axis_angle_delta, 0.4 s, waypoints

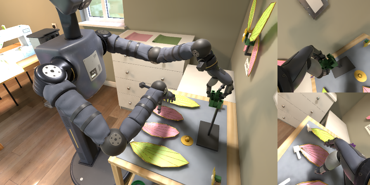R 468 77 882, 0 1 -100, 29 96 1, 95, tips 15 -6 124, 21 103 125, 4 106 125, -13 109 120, -28 106 101. L 704 -13 1061, 0 0 -100, -99 16 0, 27, tips 15 -17 124, 21 -59 126, 4 -60 125, -13 -75 121, -28 -54 109. Base. Camera 539 -622 1500, -24 77 -60, 96 27 -4

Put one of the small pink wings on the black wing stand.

right position: 0.3 1.8 -2.6; rotation: 1.00 0.04 -0.04 0.5; gripper: 9.6; thumb: 0.0 -0.9 -0.2; index: 0.0 0.6 -0.2; middle: 0.0 0.3 -0.1; ring: 0.0 0.0 0.0; little: 0.0 0.2 -0.1
left position: 1.8 -0.4 -1.2; rotation: -0.23 -0.97 0.12 0.4; gripper: 1.2; thumb: 0.1 -1.6 -0.3; index: -0.1 1.2 -0.4; middle: 0.0 0.3 -0.2; ring: 0.0 0.1 -0.1; little: 0.0 0.0 0.0
base: 0.0 0.0 0.0
